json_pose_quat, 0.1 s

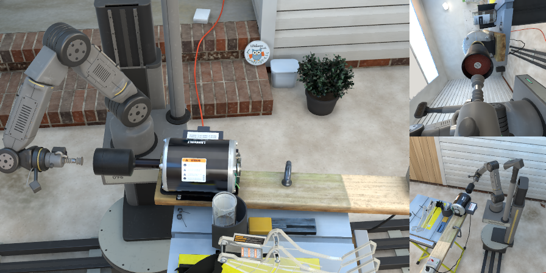R 355 -103 1033, 12 99 0, 13 -2 -99, 40. Base. Camera 1390 210 2090, -72 2 -69, 5 100 -2
{"arm": {"position": [0.355, -0.103, 1.033], "rotation": [0.702, -0.707, -0.003, -0.087], "gripper": 0.040}, "base": [0.000, 0.000, 0.000]}

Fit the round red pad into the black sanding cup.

{"arm": {"position": [0.349, -0.145, 1.032], "rotation": [0.702, -0.707, -0.004, -0.086]}}
